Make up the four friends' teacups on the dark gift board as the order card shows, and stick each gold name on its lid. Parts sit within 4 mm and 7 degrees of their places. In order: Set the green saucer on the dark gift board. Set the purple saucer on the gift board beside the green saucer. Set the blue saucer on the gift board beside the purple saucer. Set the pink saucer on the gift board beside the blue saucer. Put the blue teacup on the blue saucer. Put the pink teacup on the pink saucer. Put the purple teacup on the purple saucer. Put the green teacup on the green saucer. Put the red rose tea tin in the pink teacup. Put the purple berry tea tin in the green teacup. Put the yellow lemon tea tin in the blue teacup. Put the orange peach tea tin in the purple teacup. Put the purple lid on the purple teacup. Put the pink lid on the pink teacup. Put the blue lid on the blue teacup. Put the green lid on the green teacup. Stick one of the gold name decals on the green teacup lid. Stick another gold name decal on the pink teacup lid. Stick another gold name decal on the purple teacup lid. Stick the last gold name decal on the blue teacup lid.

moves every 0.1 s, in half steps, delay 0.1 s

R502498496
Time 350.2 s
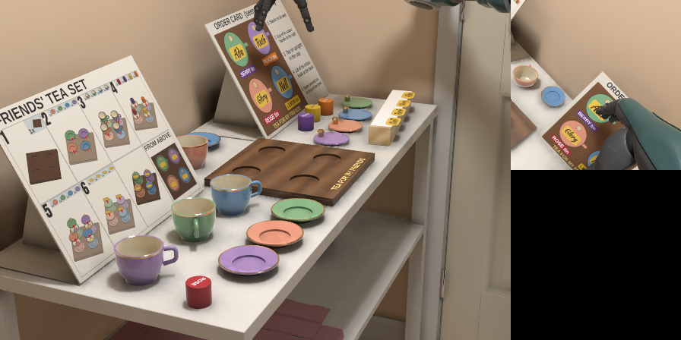C522 R514607724500600500402500520096t515488623i521606624m504606625r487607622l472604602e601592762

R502494496
R502484496e502486501
R503470499e502470501
R503454499e502458501
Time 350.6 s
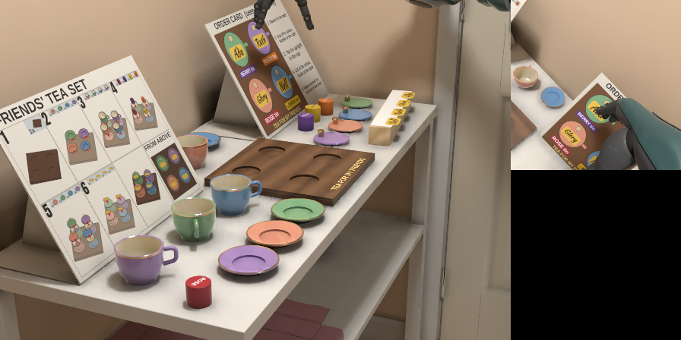C522 R514604724500600500402500520096t515488623i521606624m504606625r487607622l472604602e601589762

R503446497e498454499
R502444496e498452499
R501450498e500454500
R501452498e502454501
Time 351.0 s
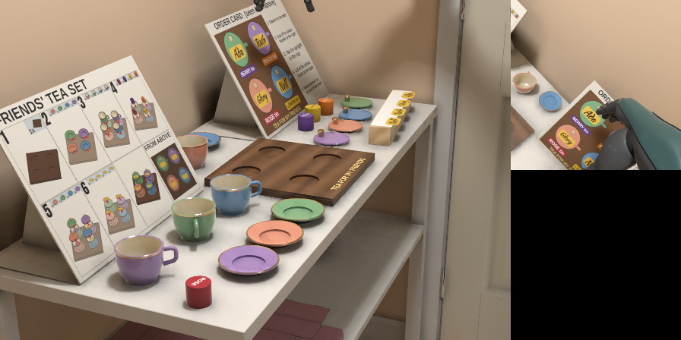C522 R514594724501600500402501520096t515488623i521606624m504606625r487607622l472604602e601580762

R501452498e502454501
R502450496e502452501
R502452496e502454501
R502452496e502454501
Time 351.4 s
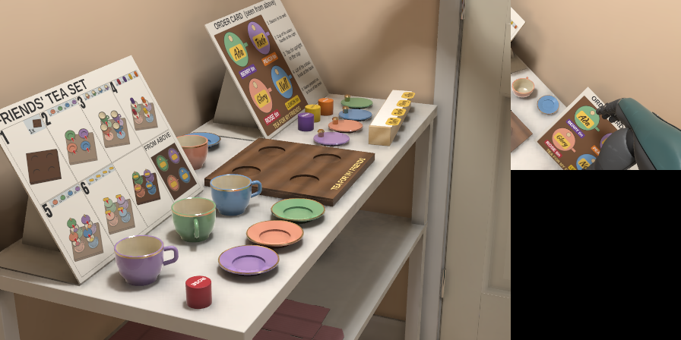C522 R514584724500600500402500520096t515488623i521606624m504606625r487607622l472604602e601570762

R503454497e502454501
R503458497e504456502
R503470499e506464502
R501484498
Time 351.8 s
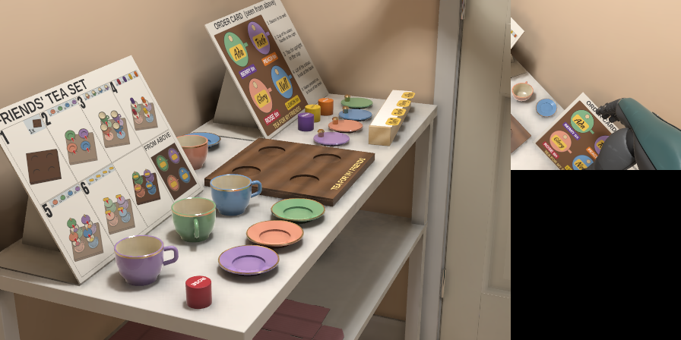C522 R514576724500600500402500520096t515488623i521606624m504606625r487607622l472604602e601561762

hold
hold
hold
hold
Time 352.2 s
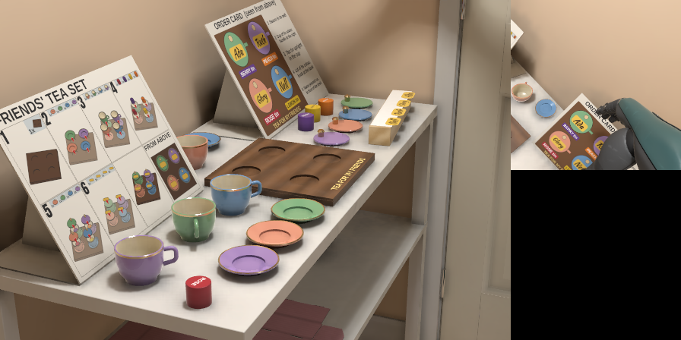C522 R514575724501600500402501520096t515488623i521606624m504606625r487607622l472604602e601560762

hold
Rt500499500i500501500
Rt500494498i500507497m500504498r500502499
Rt500486493i500517490m500512493r500508496l500504497
Rt500481488i500521486m500519488r500514491l499511492
Rt501483487i500517487m500518486r500515489l499515488
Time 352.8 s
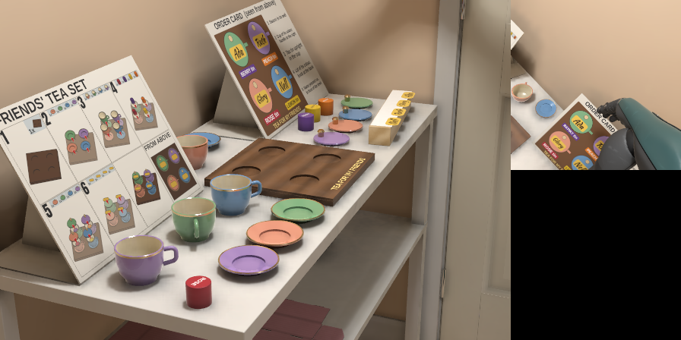C522 R514575724500600500402501520096t515478619i521616620m504614621r487612619l472606601e601560762

Rt499490491i500510490m500512490r500515488l498515486
Rt500495494i500505494r500511491
hold
Rm500501499l499504496
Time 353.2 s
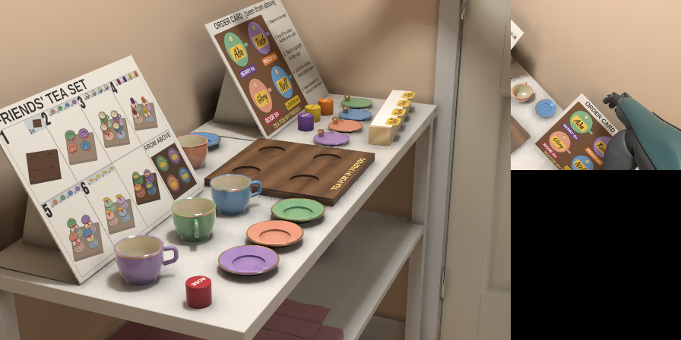C522 R514575724500600500402500520096t515464607i521630607m504630609r487630605l471620589e601560762

B501502500
Rl499504496 B503508501
Rl499503496 B506517501
B509528502
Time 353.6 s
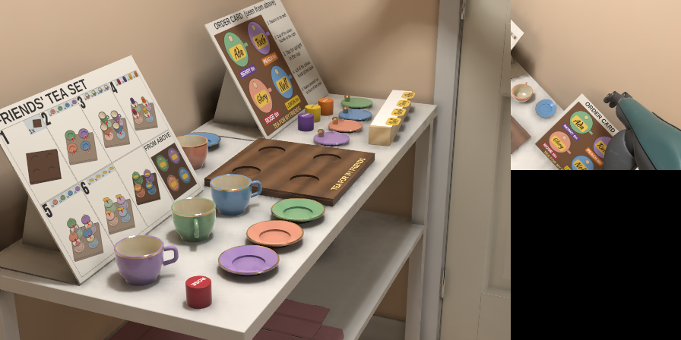C522 R513575723500600500402500520096t515464606i521630607m504630608r487631604l470623585e599560759

B512539503
B515548504
B517555505
B519560505
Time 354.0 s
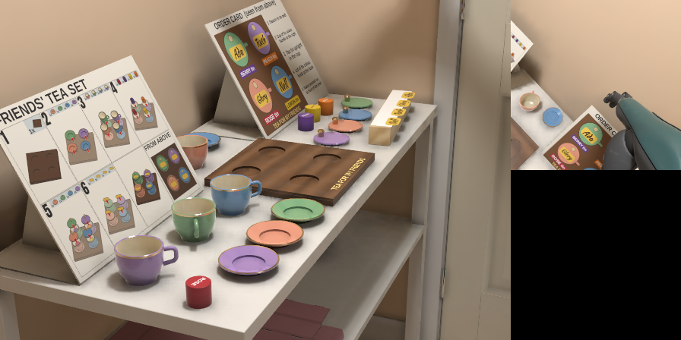C522 R504575706500600500402500519096t515464606i521630607m504630608r487631604l469625583e588560742

B521565505
B522568505
B522570505
B522570505
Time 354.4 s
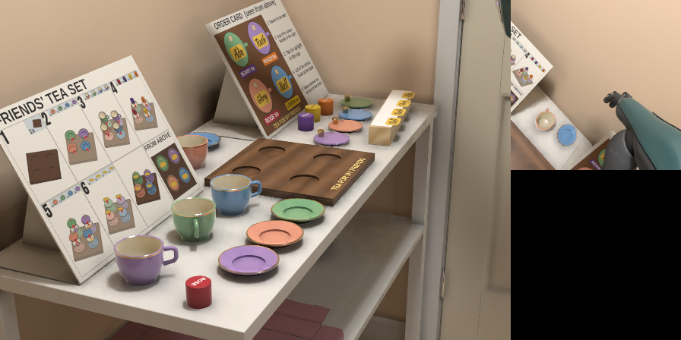C522 R489575681501600500402501518096t515464606i521630607m504630608r487631604l469625583e574560717

B522569505
B521565505
B519561505
B517554504
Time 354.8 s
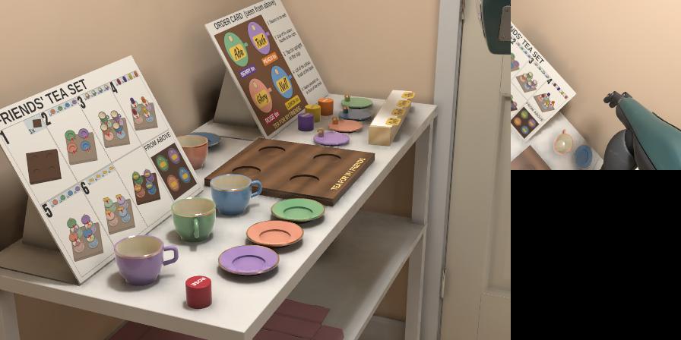C522 R473575650501600500401501516096t515464606i521630607m504630608r487631604l469625583e559560691

B515547504
B513539503
B510530502
B507520501
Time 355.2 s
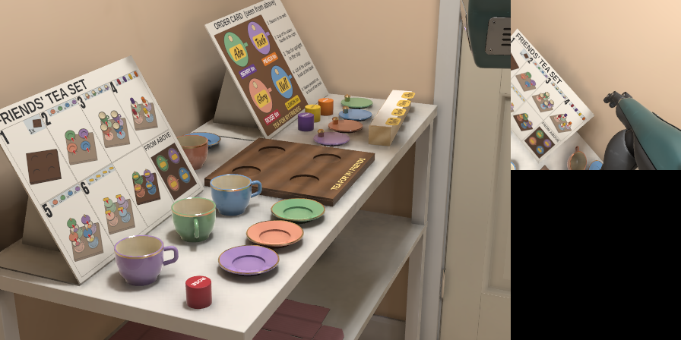C522 R465575635501600500401501515096t515464606i521630607m504630608r487631604l469625583e551560675

B503509501
hold
hold
hold
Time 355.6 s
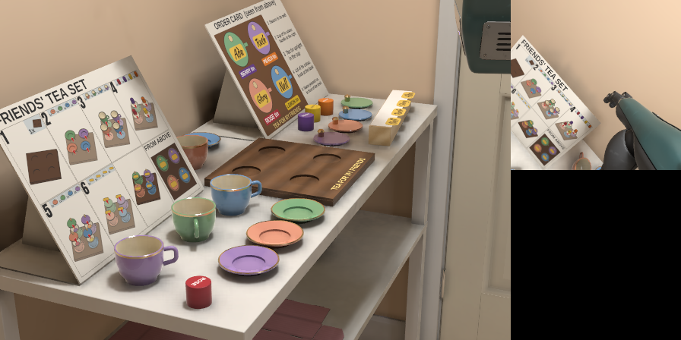C522 R464575631501600500401501515096t515464606i521630607m504630608r487631604l469625583e549560673

hold
hold
hold
hold
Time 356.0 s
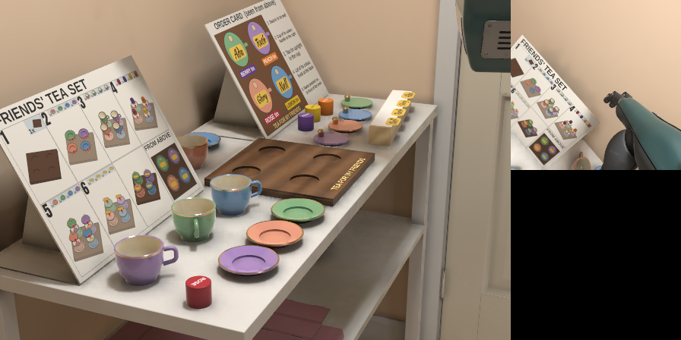C522 R463575631501600500401501515096t515464606i521630607m504630608r487631604l469625583e549560673

hold
Re497510497
R502498496e488532486
Re481550477
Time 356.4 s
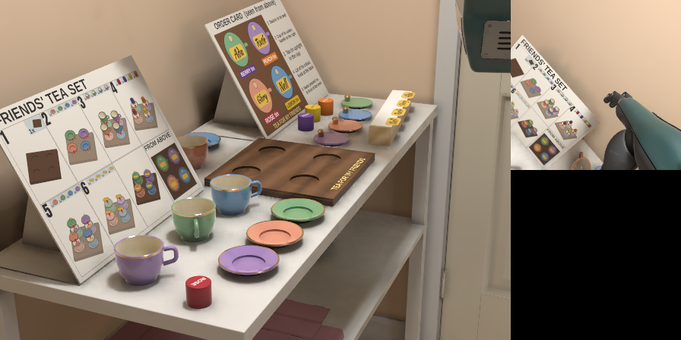C522 R464575631500600500401500515096t515464606i521630607m504630608r487631604l469625583e548563672

Re479558472
Re479560467
Re479562463
R503500497e475560455
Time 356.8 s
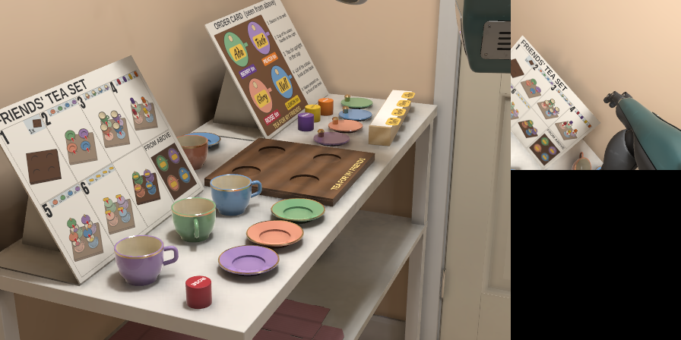C522 R463575631500600500401500515096t515464606i521630607m504630608r487631604l469625583e544575666

Re473558450
Re474554448
R501500498e477544451
Re485526468
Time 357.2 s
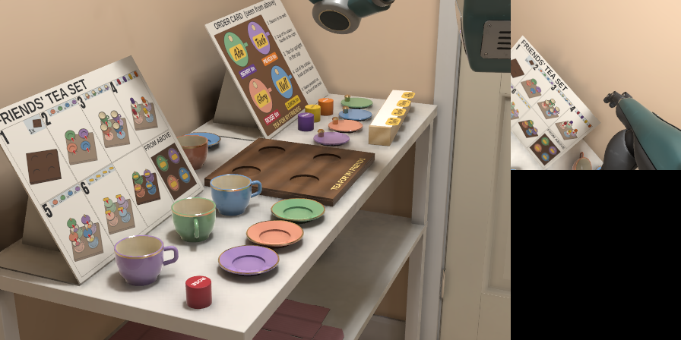C522 R463575631500600499401500515096t515464606i521630607m504630608r487631604l469625583e538585656

hold
hold
R514498504502502501500t500502502i500498502m500498502r500498502l501499502e512492518
R528498511500504500500t500508507i500492507m500492507r500492507l502494507e530486538
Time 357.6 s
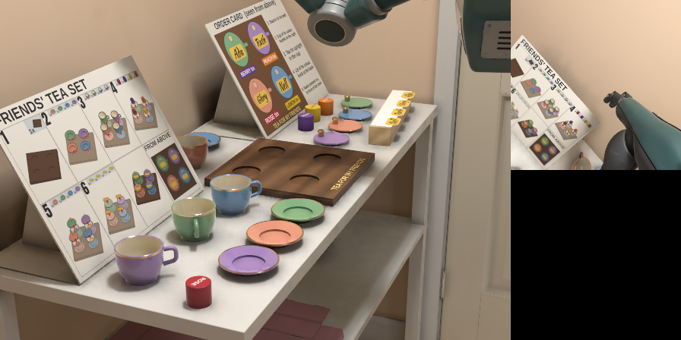C522 R463575631500600500401500515096t515464606i521630607m504630608r487631604l469625583e538586655

R552498526500508500500t500512510i500488510m500488510r500488510l503491510e557474567
R573498537500510500500t500510508i500488509m500488509r500488509l502491509e580464583
R591498546502514501500t500507505i500488508m500488508r500488508l501490509e606454594
R601502548501516503500t500505503i500494504m500495504r500495504l500496504e622448587
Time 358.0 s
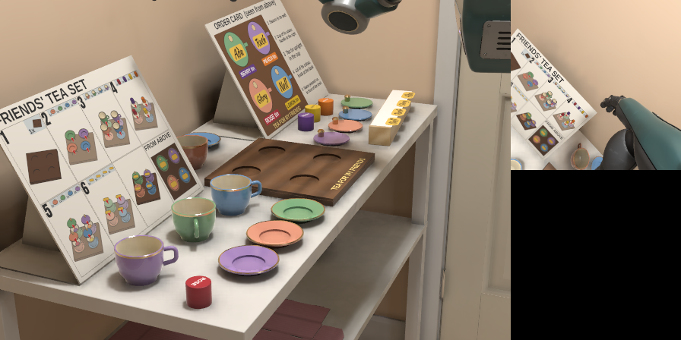C522 R474575637500600500402500521096t515475616i521617617m504617619r487618615l472615594e553580670

R605520539500520500500t500504502i500495503m500496503r500496503l500495504e630460573
R600542520500520500500t500504502i500498501m500498501r500498501e624476551
R582566491500520500500i500497502m500497501e599496528
R563584468500518500500t500509502i500491503m500494501e571508512
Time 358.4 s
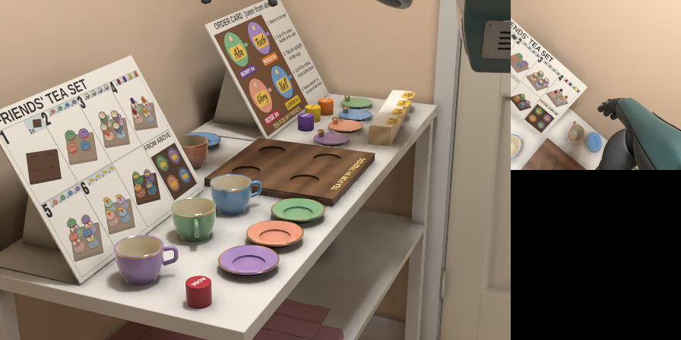C522 R495581644499600501406499534096t515481619i521611621m504612623r487612619l472608600e577574681

R547596450500518500500t500498499i501500500m500499500e541524500
R538600444500518500500t500499500i500503499m500502500l500502499e520540489
R533600440500516500500i500505498
R533600440500516500500l500501499
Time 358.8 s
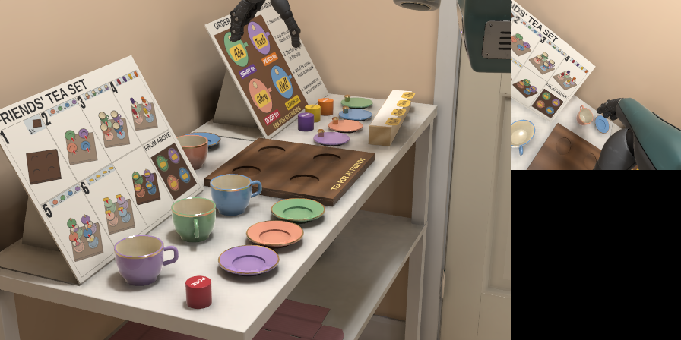C522 R504601635498600501411498546096t515482620i521610622m504611623r487612619l472609599e582582679

R536600439502516501500
R535596441502516501500e497546475
R529580451500514500500e493526484
R522562463500510500500e492512492
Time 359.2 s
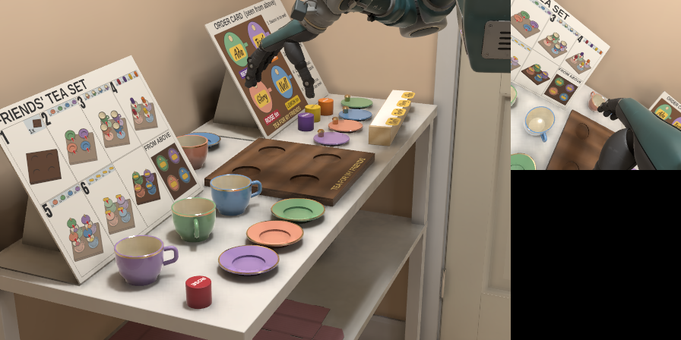C522 R511622623498600502417498556096t515483620i521611621m504612623r487612619l472609599e581591674

R517552468500508500500e490508494
R516550466500508500500e470482505
R516550466500508500500e444452514
R517550470500508500500e431438515
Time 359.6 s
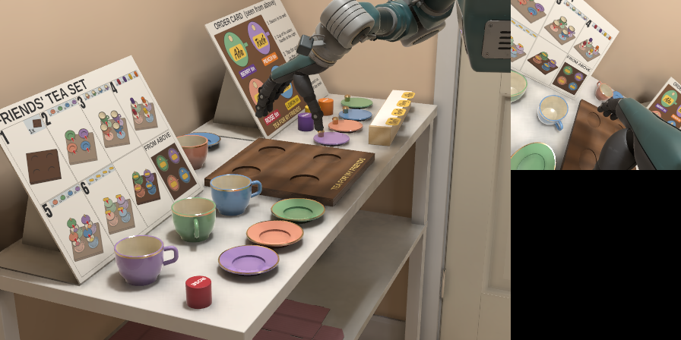C522 R514631617498600502420497560096t515483620i521611621m504612623r487612619l472609599e574589674

R519550471500508500500e427444504
R522552468500508500500e424458490
R526562463500510500500e418476473
R528568459501512498500e420494463
